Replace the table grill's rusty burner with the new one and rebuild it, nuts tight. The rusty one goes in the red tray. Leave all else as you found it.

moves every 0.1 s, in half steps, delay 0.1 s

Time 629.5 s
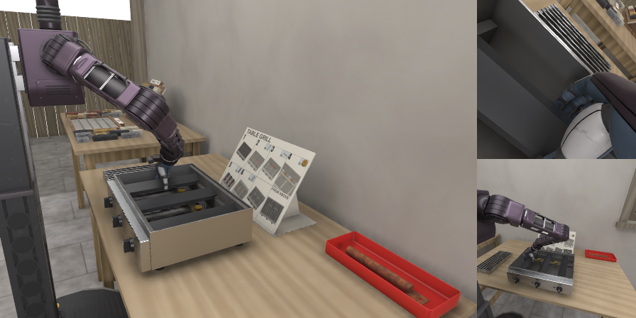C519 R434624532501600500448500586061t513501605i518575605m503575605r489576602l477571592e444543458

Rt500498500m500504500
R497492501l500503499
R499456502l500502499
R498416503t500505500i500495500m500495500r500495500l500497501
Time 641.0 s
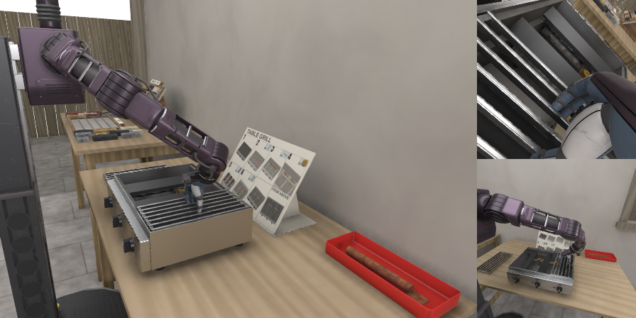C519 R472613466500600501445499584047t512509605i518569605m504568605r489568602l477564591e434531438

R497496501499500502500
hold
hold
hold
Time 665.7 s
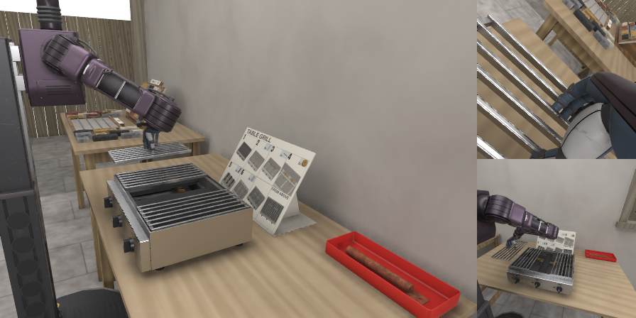C519 R417600561500600500445500583047t513509605i517569606m503568605r490568602l477563591e447549482

R545494415e494464414
R545496415e489462415
R547496416e484462420
R546494418e479464424
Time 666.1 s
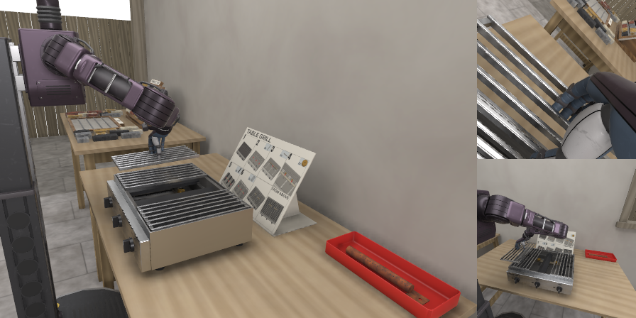C519 R427600543500600500445500583047t513509605i517569606m503568605r490568602l477563591e446542463

R546494418500502500500e476464429
R544494417e473464434
R544494417500500500500e471466440
R544494417e472468450
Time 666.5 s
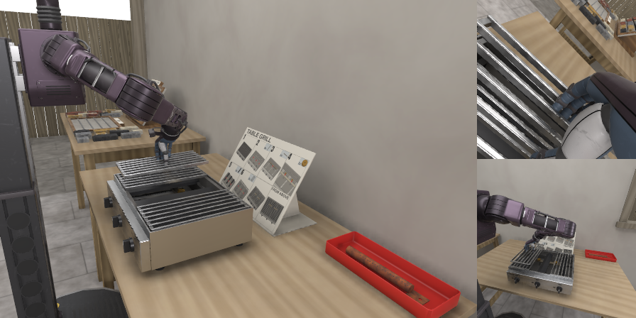C519 R437600526500600501446499584047t513509605i517569606m503568605r490568602l477563591e441535448

R544494417e474470455
R545492420e475472461
R542494425500500500500e478474467
R536498435
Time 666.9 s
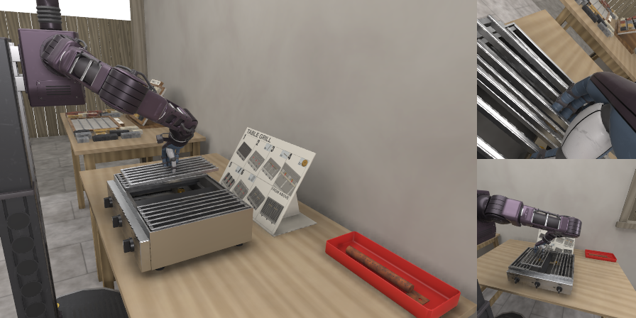C519 R447600509500600501445499584047t513509605i517569606m503568605r490568602l477563591e436529439

R528504447
R519514462
R510528480
R501526494
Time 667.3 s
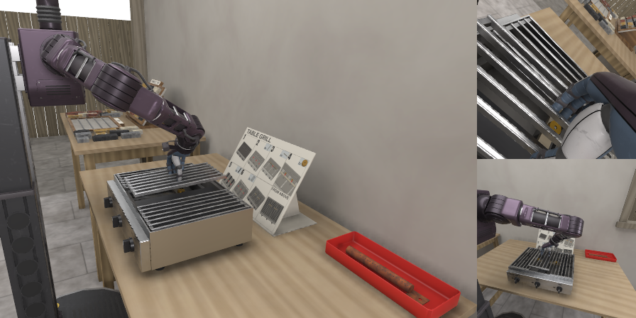C519 R452603499499600501445498584047t513509605i517568606m503568605r490568602l477563591e433526435

R498510499
R497496501
Rt500540487m501486497
hold
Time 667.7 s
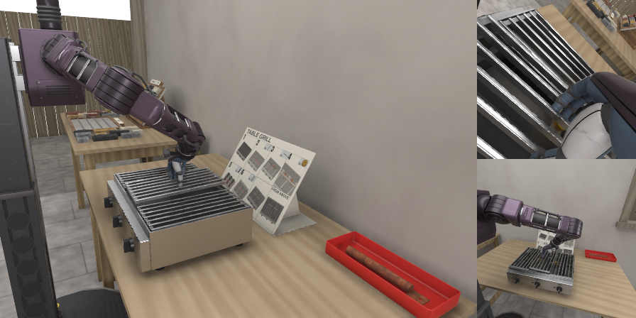C519 R453607498499600501445499584047t513509605i517569606m503568605r490568602l477563591e434528436

hold
hold
R496490502
hold
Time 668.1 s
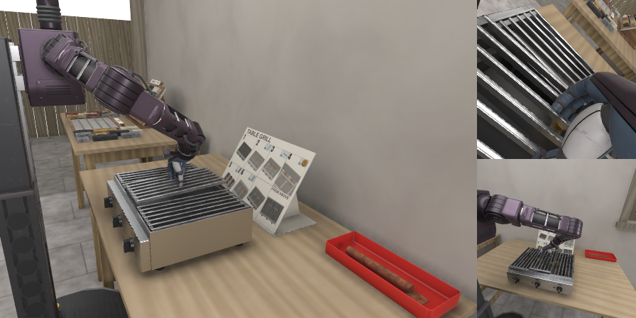C519 R453607498500600501445499584047t511509605i517568606m503568605r490568602l477563591e434528436

R496490502
hold
hold
R496502502499504502500t503541487r500494500
R496512502497506505500
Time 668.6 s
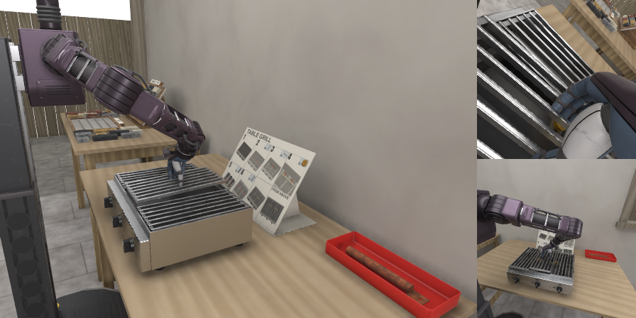C519 R453607499499600501445499584047t511509605i517568606m503568605r490568602l477563591e434528436

R497516501
R499512502
R499512502
R496510502
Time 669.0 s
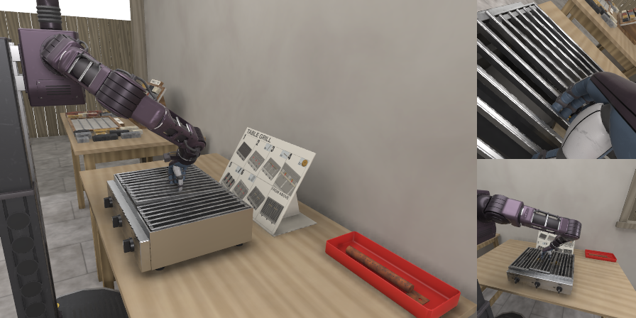C519 R453612499497600500447499585047t511509605i517568606m503568606r489568603l477563591e435531438

hold
R497496501
hold
Rt504541487r500493499
hold
R497500501t502522497i500488499m500493499r500497500
Rt499500500i500500501m500499500r501500500
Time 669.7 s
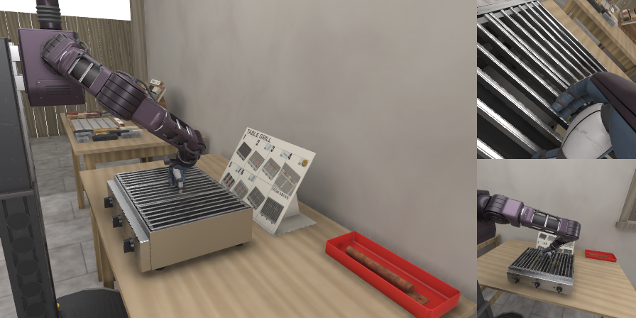C519 R453613499497600500447499585047t512509605i517568606m503568606r489568603l477563591e435532439

Rt500498500i500502500m500502500r500502500l500502500
Rt500497500i500504500m500504500r500505500l500505500
Rt501491499i500509499m500509500r500509500l500511500
Rt501494499m500509499r500506500
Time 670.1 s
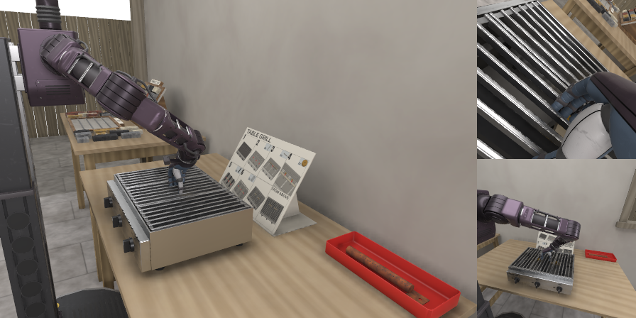C519 R453613499497600500447499585053t511505605i517572606m503571606r489572603l477566592e435532439

R497478501t501499499i500502499m500509499r500501499
R497440501t501502500i500497500m500504500l500503500
R503418483t501501500i500498500m500502500r500499500l500503500
R511424452t500495501i500505501m500504501r500507501l500506498
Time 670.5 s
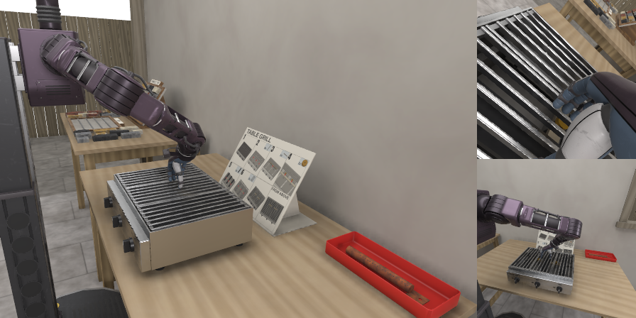C519 R453605498498600500447499585060t512504604i517575605m503578605r489575602l477576591e434529437

R517436426501502498500t500488500i500509500m500510500r500512501l500509496
R520446418t500487499i500510499m500511500r500511500l500507497
R522450415498502499500i500509498r500509499l500507496
R522450415498502499500
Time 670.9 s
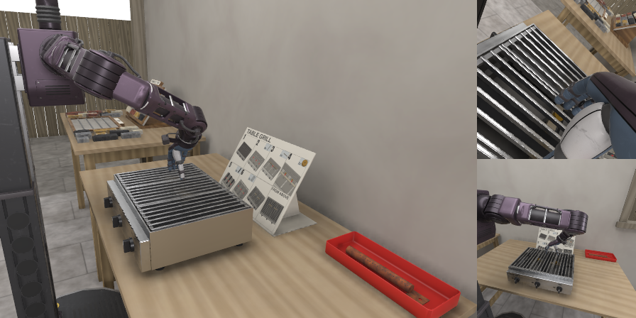C519 R456593483499600500448499586080t513492604i517585605m503588605r489586603l477584588e428519429

R522450415499502497500l499504498
R520450414499502497500l499503498
R516460432
R509480466
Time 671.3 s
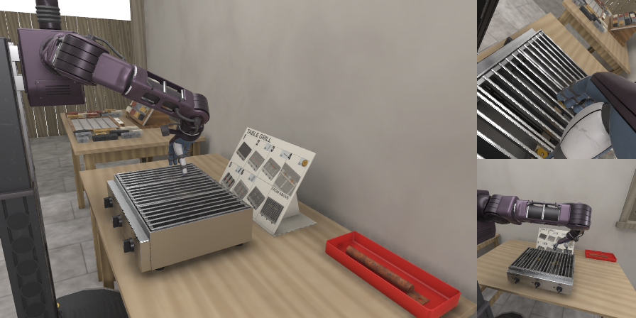C519 R461583466500600500450500586080t513490603i517589604m503589605r489590602l477587586e421512424

R501496494
Rl500499501
hold
Rl500500501
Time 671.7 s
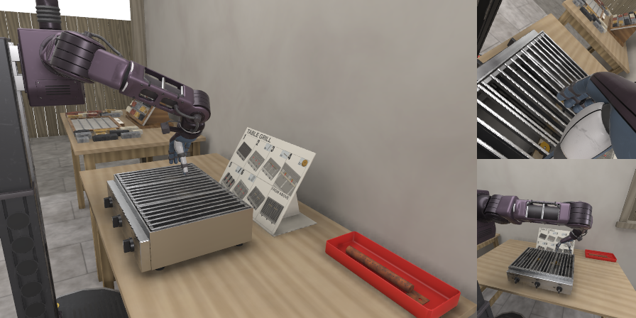C519 R462581463500600500450500586080t513490603i517589604m503589605r489590602l476588586e420511423

Rl500501500
hold
R501500503
hold
hold
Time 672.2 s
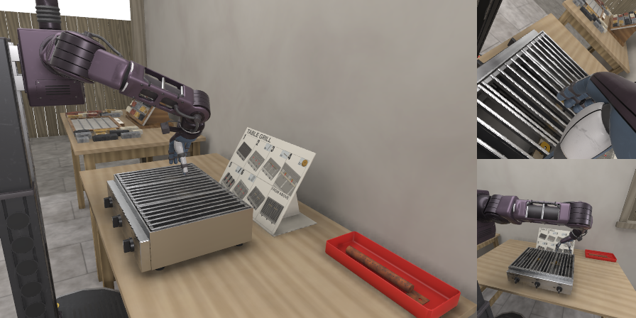C519 R462581463500600500450500586080t513490603i517589604m503589605r489590602l476588586e420511423

R499500502
hold
hold
hold
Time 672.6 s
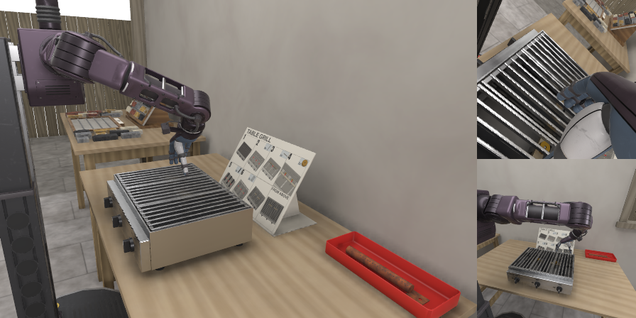C519 R462582463500600500450500586080t513490603i517589604m503589605r489590602l476588586e420511423

hold
hold
hold
hold
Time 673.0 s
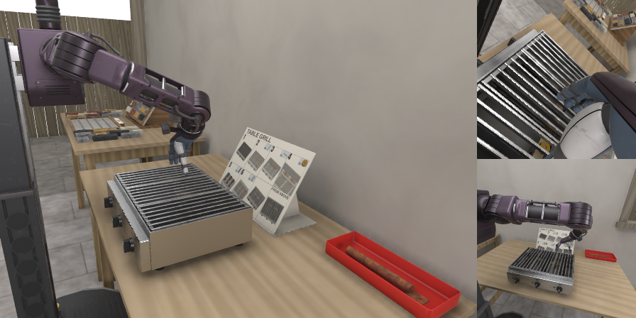C519 R462582463500600500450500586080t513490603i517589604m503589605r489590602l476588586e420511423

done
